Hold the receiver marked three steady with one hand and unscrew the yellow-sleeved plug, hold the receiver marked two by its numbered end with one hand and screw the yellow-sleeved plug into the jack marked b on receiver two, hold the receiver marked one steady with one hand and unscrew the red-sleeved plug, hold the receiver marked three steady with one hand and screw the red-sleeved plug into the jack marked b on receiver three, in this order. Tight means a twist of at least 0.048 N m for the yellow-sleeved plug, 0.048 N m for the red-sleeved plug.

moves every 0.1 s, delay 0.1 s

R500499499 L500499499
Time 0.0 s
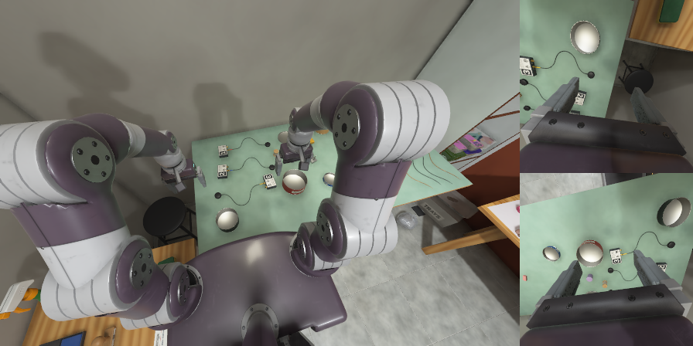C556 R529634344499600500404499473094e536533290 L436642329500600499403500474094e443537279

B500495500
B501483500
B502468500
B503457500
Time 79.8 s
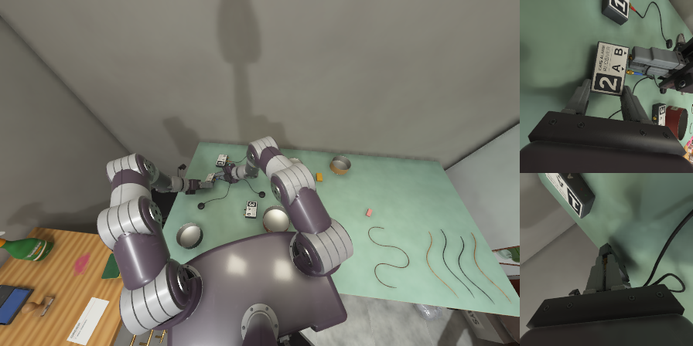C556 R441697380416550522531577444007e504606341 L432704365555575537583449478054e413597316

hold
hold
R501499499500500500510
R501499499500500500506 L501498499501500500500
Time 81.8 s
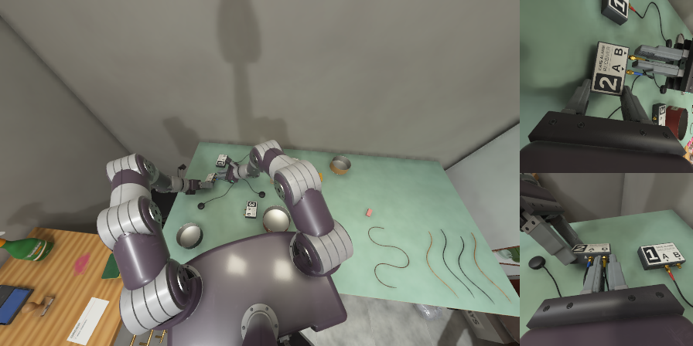C556 R443696380416550522513479597013e507606338 L432704365555575537583449478054e413597316

R500499499545472489500
R499500499545473488500
R498501500546473488500e499504498
R497501499546473489500
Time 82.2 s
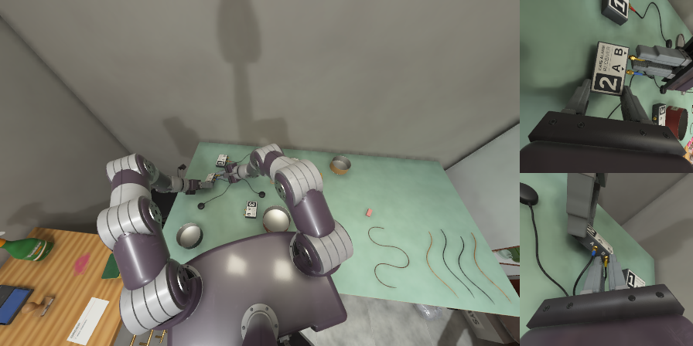C556 R443696380416550521468424556013e508608336 L432704365555575538583449478054e413597316

R496501498545473489500
R498500499545473488500
R500499499543474489486
R501499499526484493500
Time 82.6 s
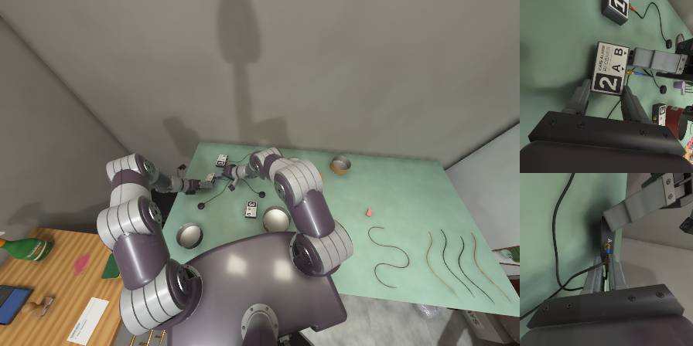C556 R441697380416550522446418479012e508610333 L432703365555574538583449478054e413597316

hold
R501499499501500500500
R501499499497502501500
R501499499480512505500
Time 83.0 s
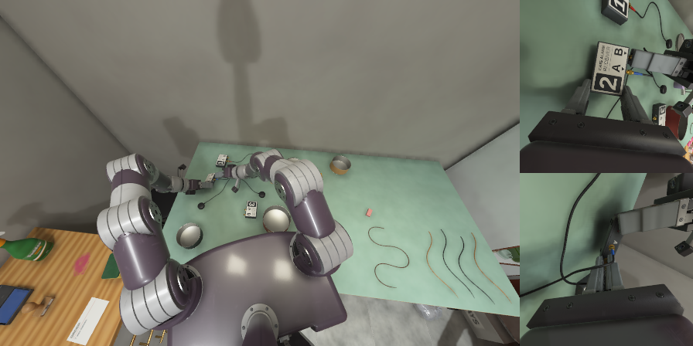C556 R441697380416550521446425463007e509611332 L432704365555575537583449478054e413597316

R501499499463522510500
R501499499456527511500
R501499499455527511500
R501499499455527512500
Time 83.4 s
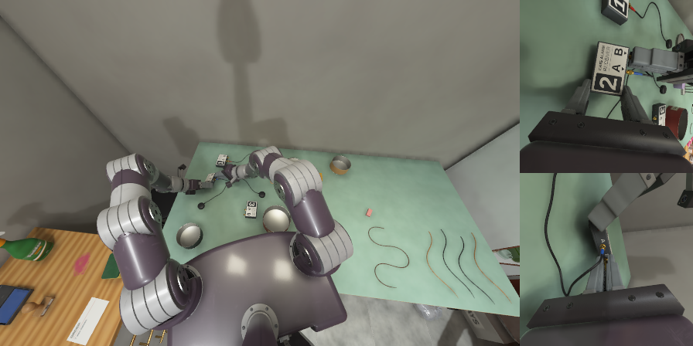C556 R441697380416550522455414526007e508610334 L433703365555574537583449478054e413597316

R501499499455528512500
R501499499455527512500
R500499499455527512500
R501499499454527512500
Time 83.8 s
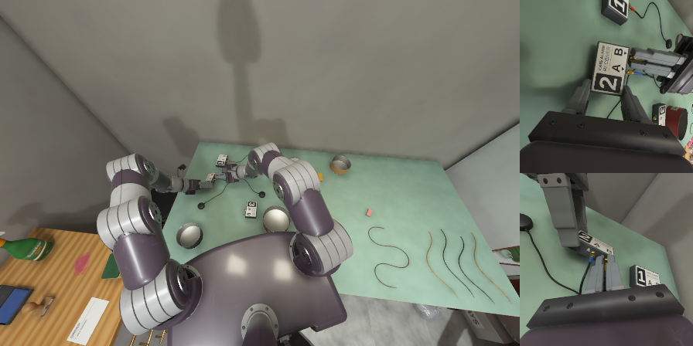C556 R441697380416550521494452587007e507608337 L432703365555575537583449478054e413597316

R501499499455527511500
R501499499455527511500
R501498499455527511500
R501499499455528512500
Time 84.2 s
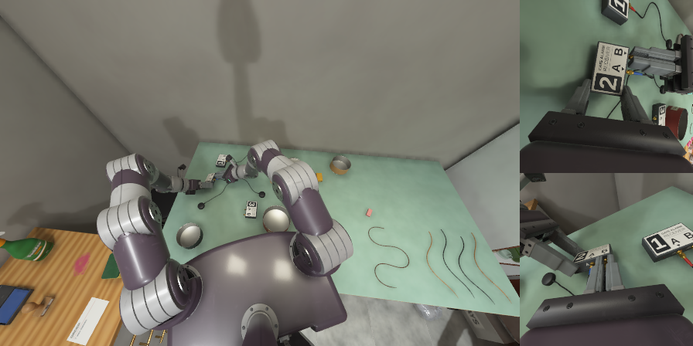C556 R441697380416550521535521591007e506607339 L433703365555574538583449478054e413597316

R501499499455528512500
R501499499455527511500
R501499499454527511500
R501499499455527512500
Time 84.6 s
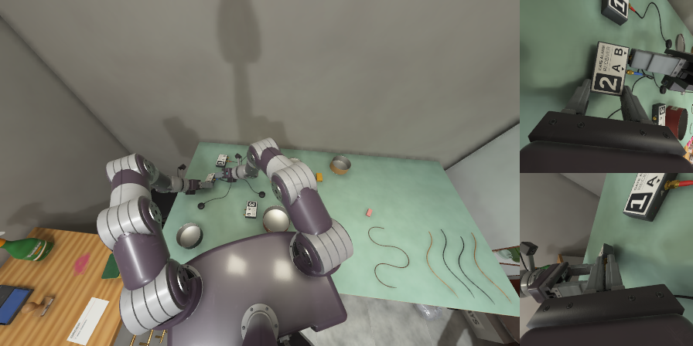C556 R441697380416550521554576535007e505606340 L433703365555574537583449478054e413597316

R501499499454528512500
R501499499454527511500
R501499499458525510500
R501499499474516506500
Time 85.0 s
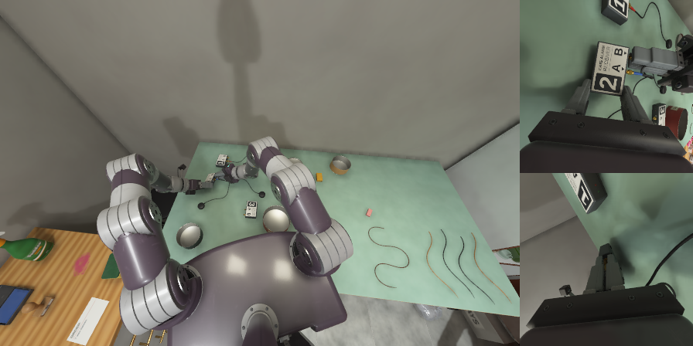C556 R441697380416550521537581456007e504606341 L433703365555574537583449478054e413597316

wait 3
R501499499500500500510
R501499499500500500506
hold
hold
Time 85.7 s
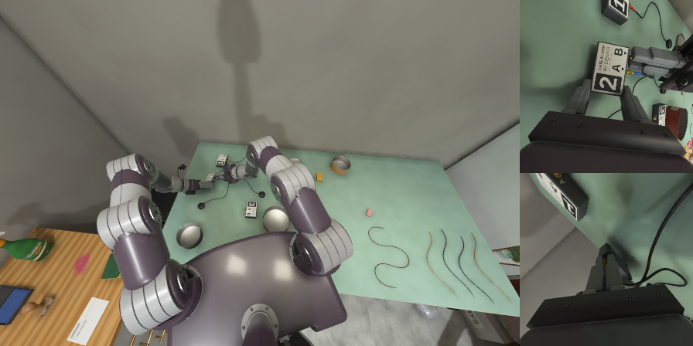C556 R441697380416550522530575441007e504605341 L433703365555574537583449478054e413597316

hold
hold
R502498499511494498500
R504497500529482493500
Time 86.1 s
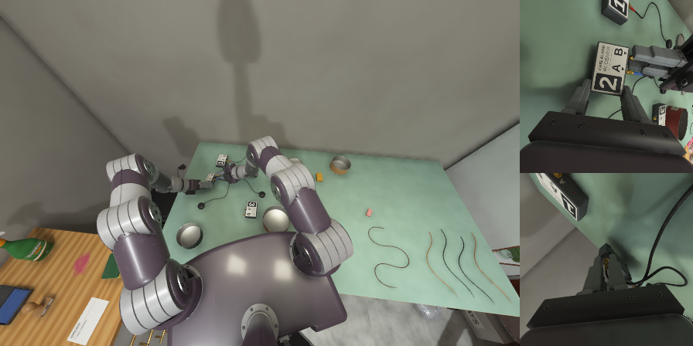C556 R441697380416550522530575441013e504605341 L432703365555574538583449478054e413597316

R505496500541475489500
R505496500545473489500
R504497498546473489500
R502498498546473489500
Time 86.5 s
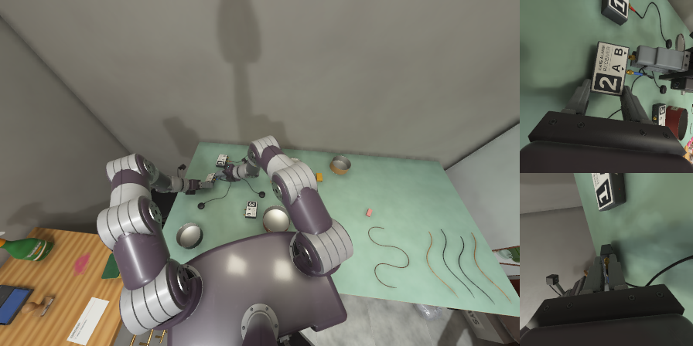C556 R443696380416550521552586501013e506605341 L432703365555574538583449478054e413597316

R501499499545473488500
R501499499545473488500
R501499499546472488500
R500499499546472489500
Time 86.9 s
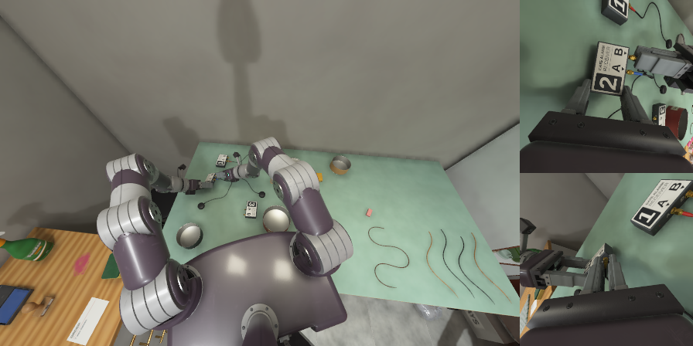C556 R443696380416550522548548573013e507605340 L432703365555574538583449478054e413597316

R501499499545473489500
R501499499545473489500
R501498499546473488500
R501499499546473488500
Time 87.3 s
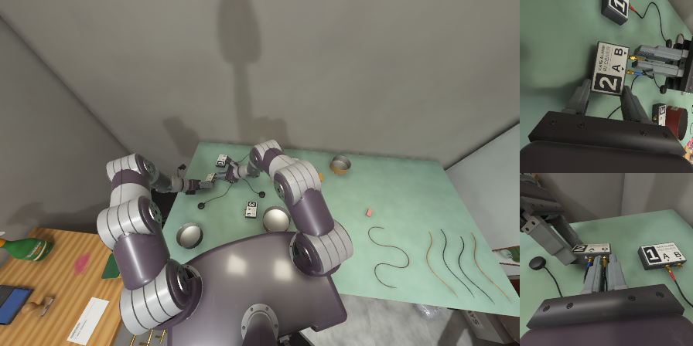C556 R443696380416550522512479597013e507606338 L432703365555574538583449478054e413597316

R500499499545472488500
R498501500545473488500e500504500
R497502500545473489500
R496502498545472488500
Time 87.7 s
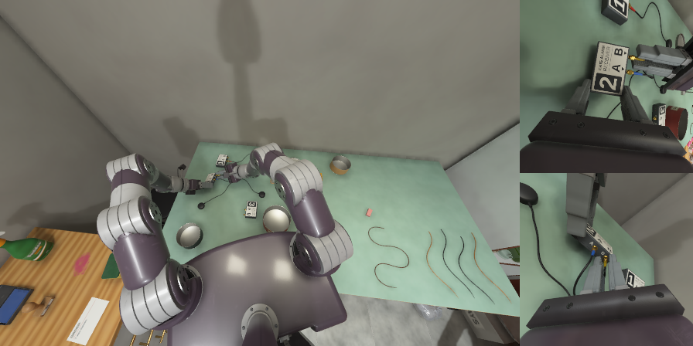C556 R443696380416550522469423556013e508608336 L432703365555575538583449478054e413597316

R497501498545473488500
R499499498545473489500
R501498499535479491486
R501499499516490496500
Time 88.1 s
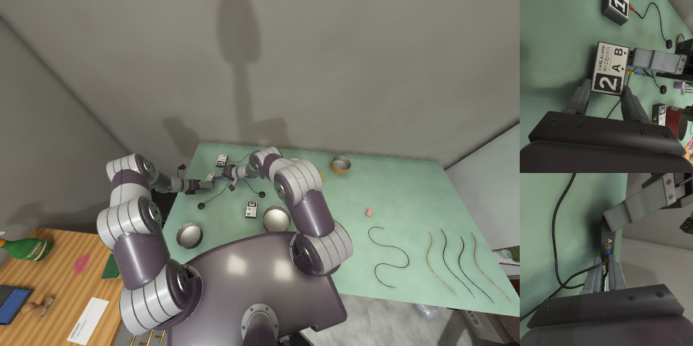C556 R441697380416550521446419478013e508610334 L432703365555575538583449478054e413597316

R501500499504498499500
hold
R500499499489507503500
R500499499470517508500
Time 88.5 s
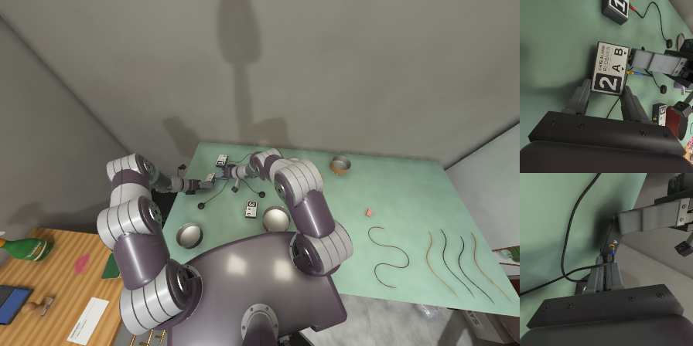C556 R441697380416550522445425462007e508611333 L432704365555575537583449478054e413597316

R501499499458525511500
R501499499456527511500
R500499499456527511500
R500499498454527512500
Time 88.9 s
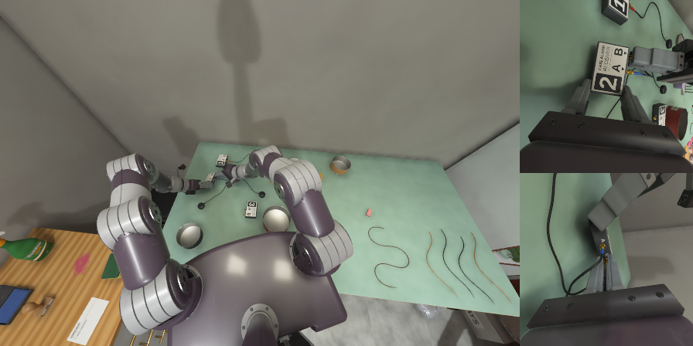C556 R441697380416550522455414526007e507609335 L432703365555574538583449478054e413597316

R500499499455527512500
R500499499455527512500
R501499499454528512500
R501499499455528512500
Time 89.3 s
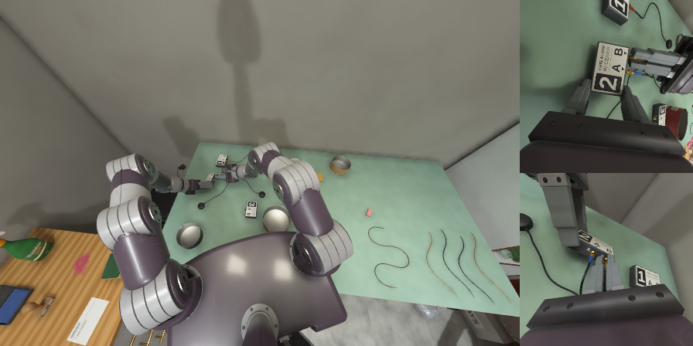C556 R441697380416550521493452587007e506608337 L432703365555575538583449478054e413597316

R500499499455527512500
R500499499455527512500
R500499499455527511500
R501499499454527511500
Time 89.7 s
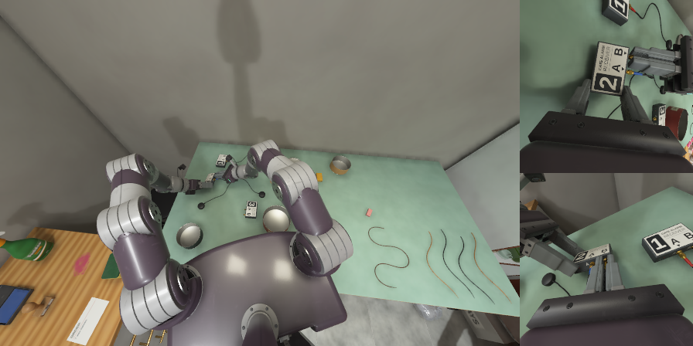C556 R441697380416550521540530587007e505607339 L432703365555575538583449478054e413597316

R501499499455527511500
R501499499455528512500
R500499500455527512500
R500499500455527511500
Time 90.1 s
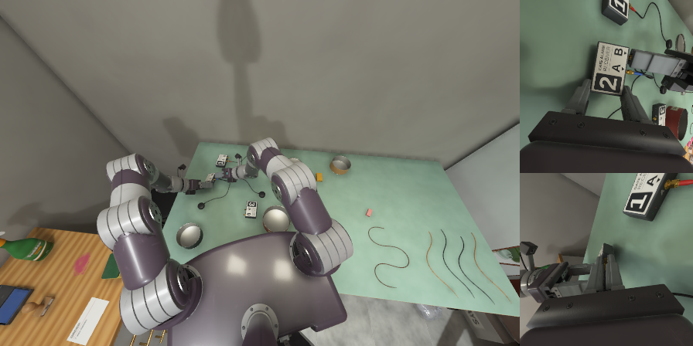C556 R441697379416550521554577534007e505606340 L432703365555575537583449478054e413597316

R501499499455527511500
R501499499455527511500
R501499499465521509500
R501499499484510504500
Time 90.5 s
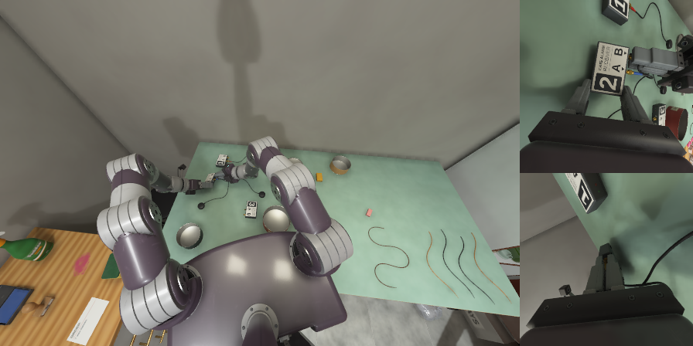C556 R441697380416550521537581455007e504606341 L433704365555575538583449478054e413597316

hold
hold
R500499499500500500510
R501499499500500500506
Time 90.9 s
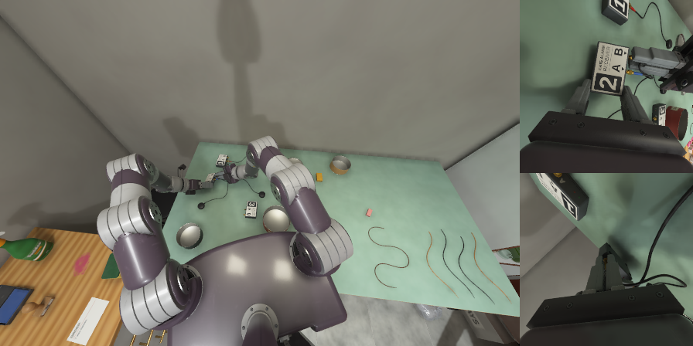C556 R441697380416550522530575441007e504605341 L433704365555575538583449478054e413597316

R501499499
hold
R501499499503498499500
R503498500520488495500
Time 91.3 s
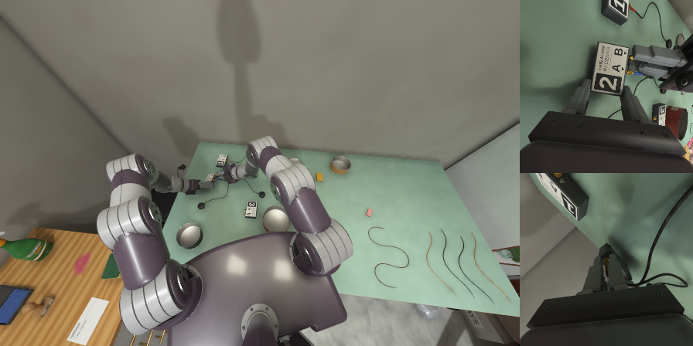C556 R441697380416550522530575441013e504605341 L432703365555574538583449478054e413597316

R505497500537478491500
R506496499544474489500
R505496499545473489500
R503498499545473488500
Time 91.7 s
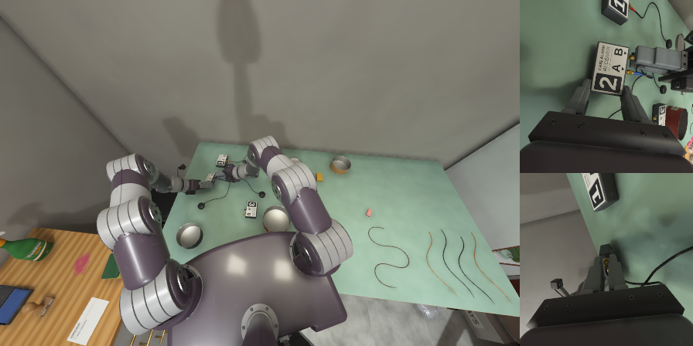C556 R443696380416550522549587491013e505605341 L433703365555574538583449478054e413597316

R501499499546472488500
R500499498546472489500
R501498499545473489500
R501499499545473488500
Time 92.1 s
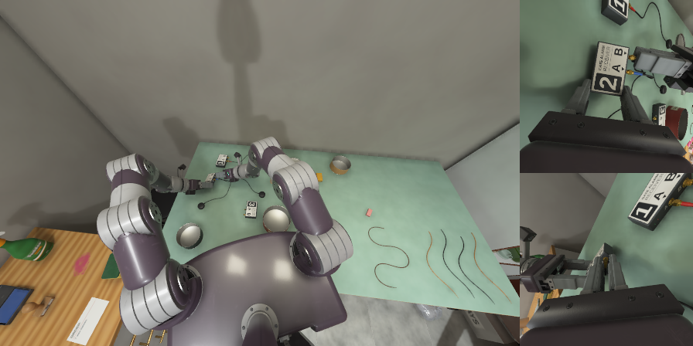C556 R443696380416550521550556566013e506605340 L432703365555574538583449478054e413597316

R501499499546473488500
R501498499546473489500
R501499499545472489500
R501499499545472489500
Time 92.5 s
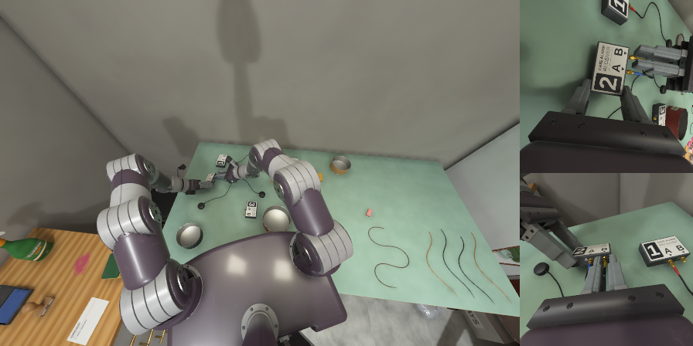C556 R443696380416550522512478597013e507606338 L432703365555574538583449478054e413597316

R501499499545473488500
R499500500545473488500
R497501500545473489500
R496502499546472489500e499506498
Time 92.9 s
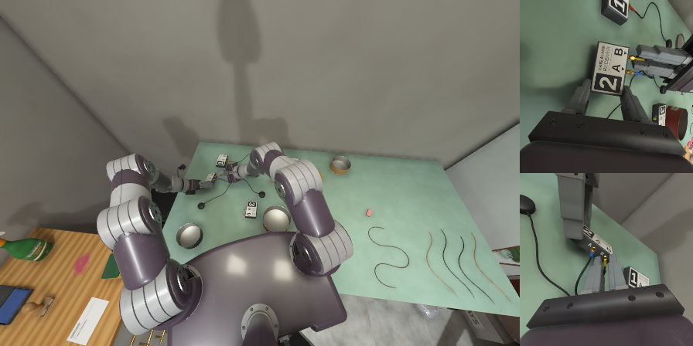C556 R443696380416550522474428564013e508608336 L432703365555574538583449478054e413597316

R496501498546473488500e498504498
R498500498545473488500e501506494 Le500501501
R500499498542475489486
R501499499526485494500
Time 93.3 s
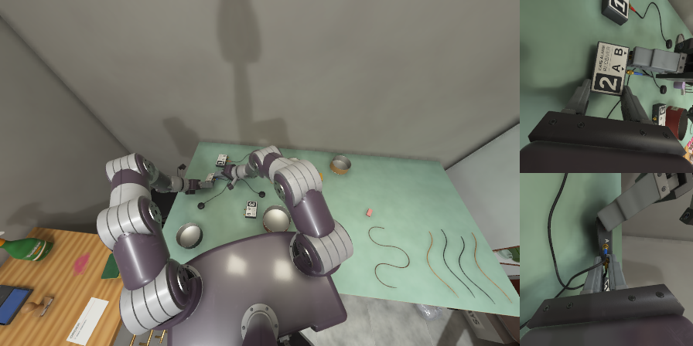C556 R441697380416550521447416488013e508610334 L433703365555575538583449478054e413597316

R501499499509494498500
hold
R501499499497502501500
R501499499482511504500
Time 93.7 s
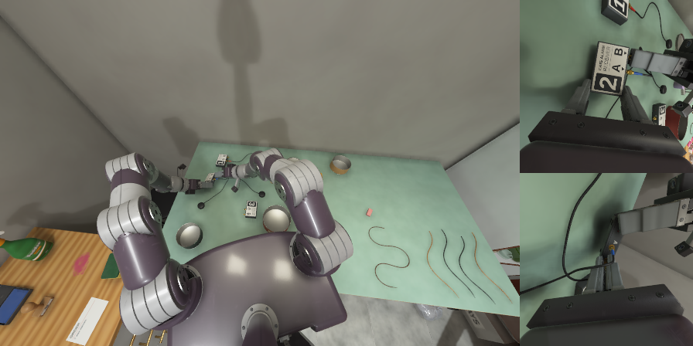C556 R441696380416550521446425462007e508610333 L432703365555575538583449478054e413597316

R501499499466520508500
R501499499460524510500
R501499499460525511500
R501499499459525511500
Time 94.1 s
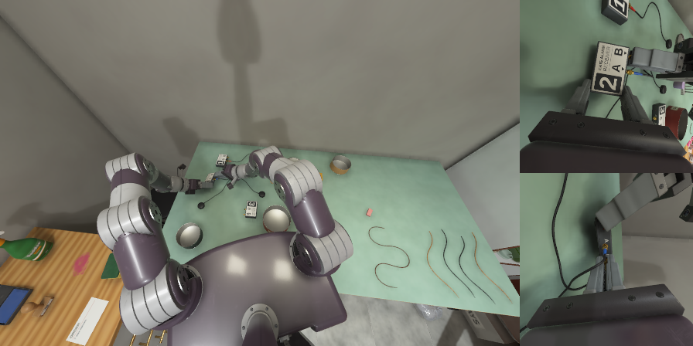C556 R441696380416550521451414511007e508609335 L433703365555574537583449478054e413597316

R501499499459525511500
R501499499459525511500
R500499499459525510500
R501499499459525510500
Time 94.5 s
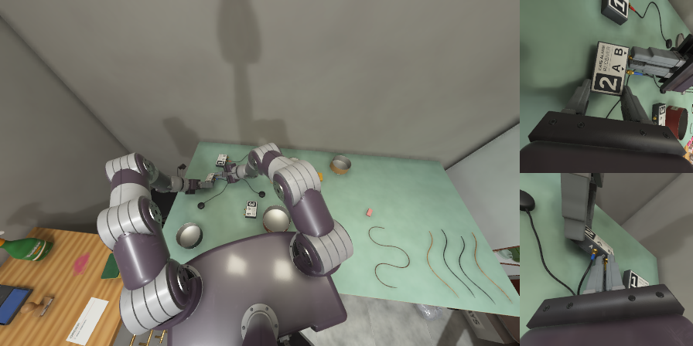C556 R441696380416550522481436575007e507608337 L432703365555574537583449478054e413597316

R501499499459524511500
R501499499459525511500
R501499499462523510500
R500499499477514506500
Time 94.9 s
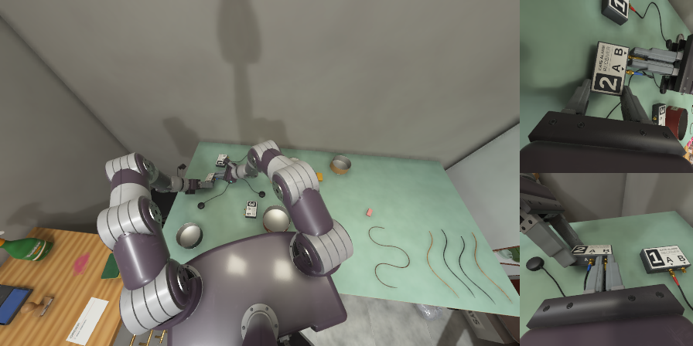C556 R441697380416550522522494597008e506607338 L433703365555575537583449478054e413597316

R501499499491505502500
hold
hold
R501499499500500500510
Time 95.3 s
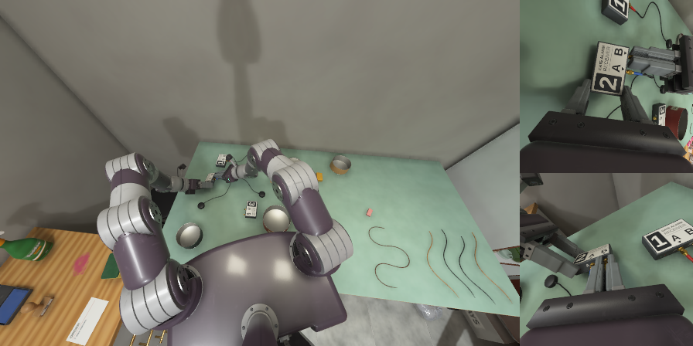C556 R441697380416550521533516593008e505606339 L433703365555575537583449478054e413597316

R500499499500500500505
hold
hold
R502498499502499500500
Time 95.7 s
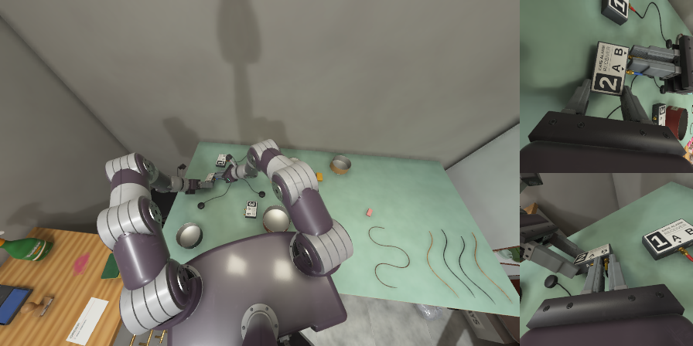C556 R441697380416550521533516593013e505606339 L432703365555574538583449478054e413597316

R504497500509495498500
R505496500515491496505
R504491499511493497500
R503484498
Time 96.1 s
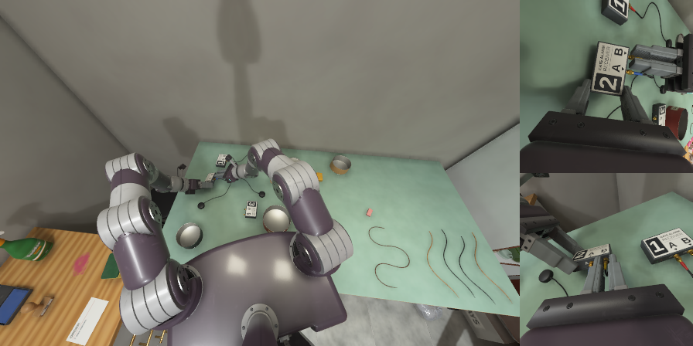C556 R442696380416550521527503596018e506606339 L432703365555574538583449478054e413597316

R503475497
R504469496 L501499499500500501500
R507462496 L501500499502500507500
R509458497 L501502500504500514500
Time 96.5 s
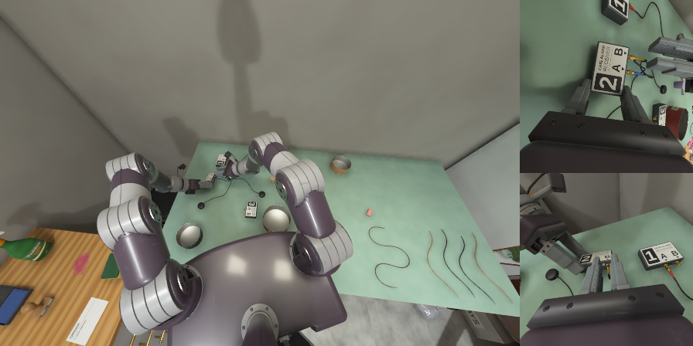C556 R443686379416550522525500597018e508596337 L433703365555575537584450478054e413596316

R508466497 L501504500505500519500
R505479498 L501505500506499522500
R503490499 L500506499506499523500
L500506499505500522500
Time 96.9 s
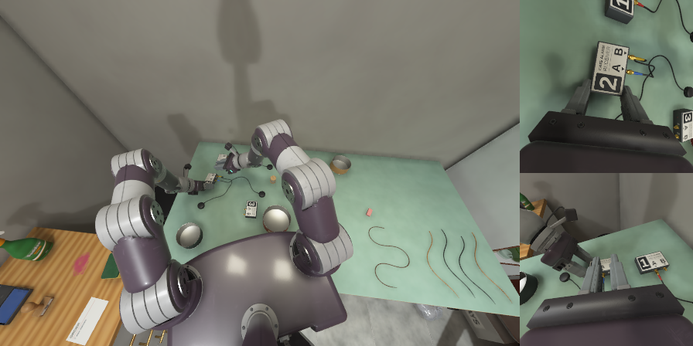C556 R446672378416550521525500597018e510583335 L432705366534583544594475476054e421592316

R500499499 L501505499504500515500
L501503498502500508500
L500501498501500504500
L500500499500500501518
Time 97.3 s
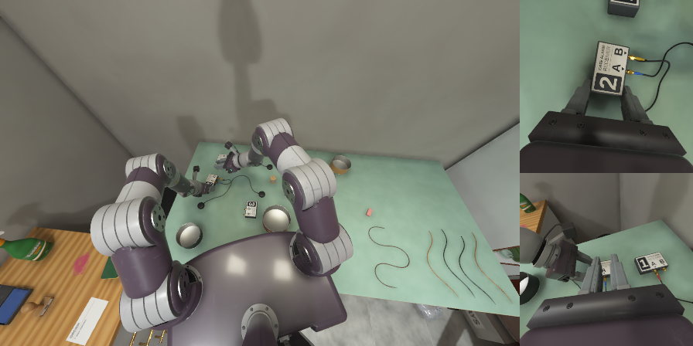C556 R446671378416550521525500597018e510583335 L432708365514587548597499475054e430593313

hold
hold
hold
L501497499
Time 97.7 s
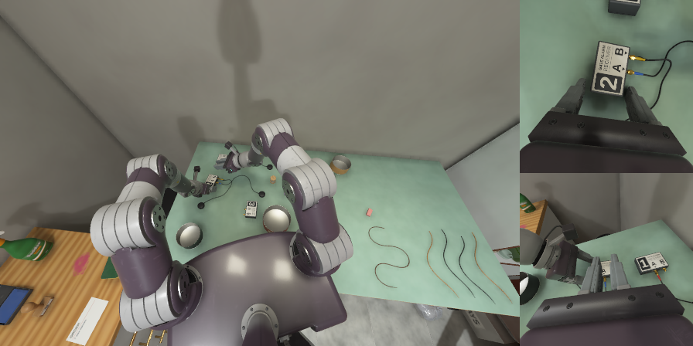C556 R446672378416550521525500597018e510583335 L432708365513587548597500475072e430593312

L500489496
L499480491
L501470487
L503462483
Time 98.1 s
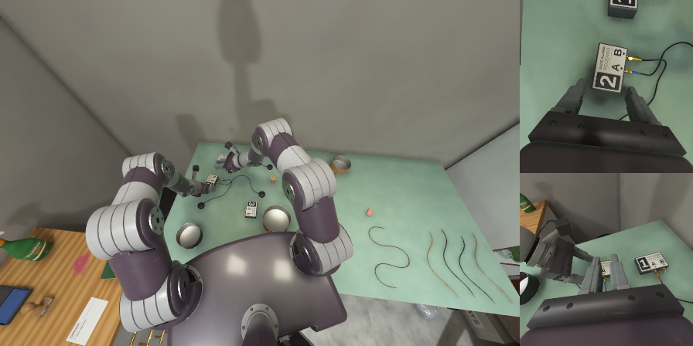C556 R446672378416550521525500597018e510583335 L432704364513587548597500475072e430588310

L507456480500500500500
L510455479
L510465483
L507478489
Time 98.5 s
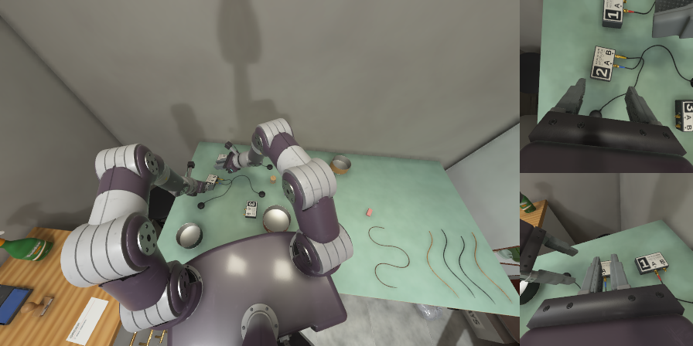C556 R446671378416550521524500597018e510583335 L434685356512586549597500475072e433571301

L503490495
hold
hold
hold
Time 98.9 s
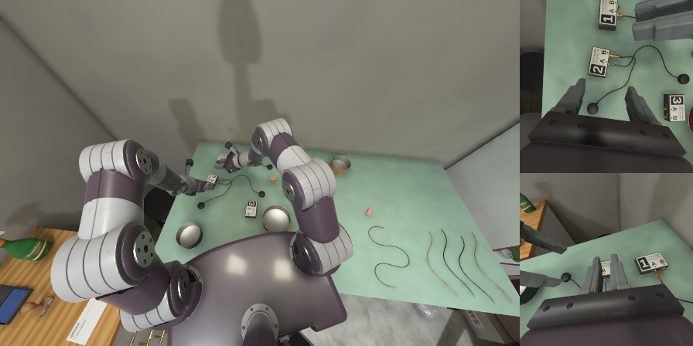C556 R446672379416550521525500597018e510583335 L435680354513587548597500475072e434565298

hold
hold
hold
R501499498 L501499498
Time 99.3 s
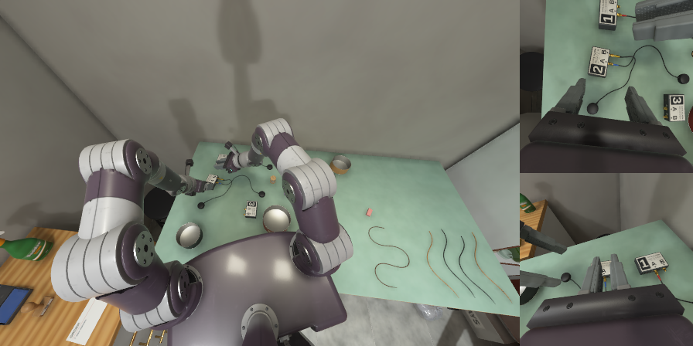C556 R446671379416550521525500597018e510583335 L435680354513587548597500475072e434565298

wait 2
R500499499
hold
R503500504501500500497 L504499508500500498508
R508503513503499499500 L510499524500502495500
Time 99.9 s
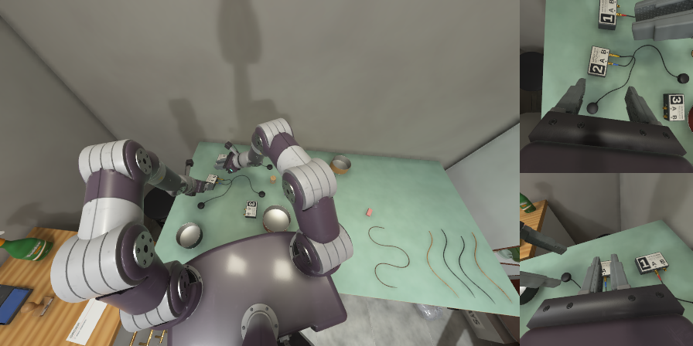C556 R446671378416550521525500597018e510583335 L435680353513587548597500475072e434565298

R513506522504498498500 L516501538499503493500
R515507527505497497500 L521505547496503492500
R516507529505497497500 L520511548494502494500
R517506528505497498500 L514516545492500498500
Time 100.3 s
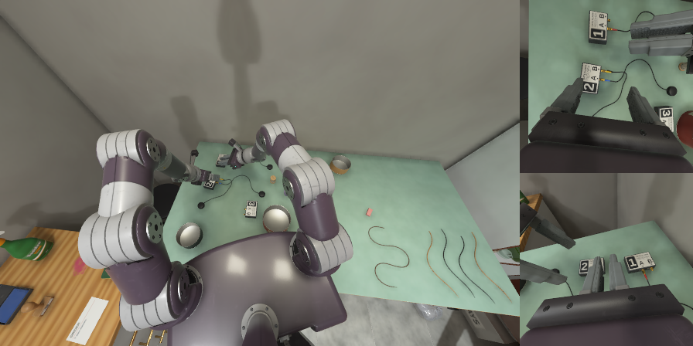C556 R451674389417552521521493598015e515589340 L443682371524587544595488471080e435571315

R516506525505498498500 L507518543492497502500
R515506524505498497500 L499520543494494507500
R514505524505498497500 L493520542497492510500
R511504518504498498500 L491514533500492510500
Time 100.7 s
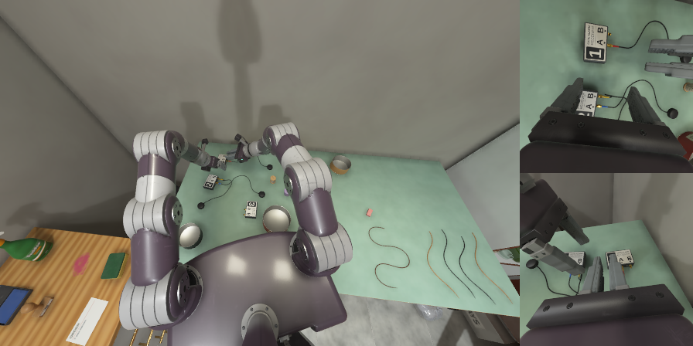C556 R457677399418553521517486598015e518594344 L445690388519592534597489476080e438583323

R507502511503499499500 L492507522502494508500
R503500505 L495502511502496505500
hold
hold
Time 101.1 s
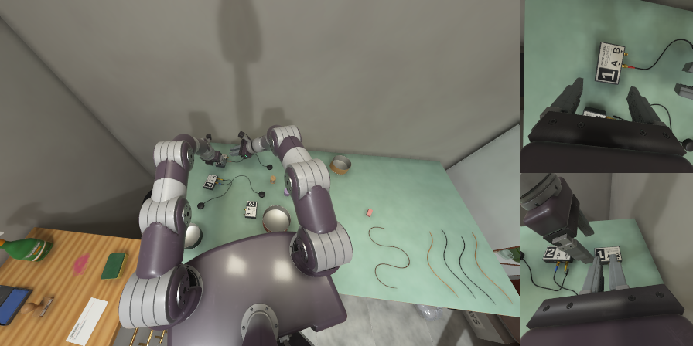C556 R460679405419554522514482597015e520598346 L442695399506593535599500485080e441594326

L500499498501500500500
L500499499
hold
hold
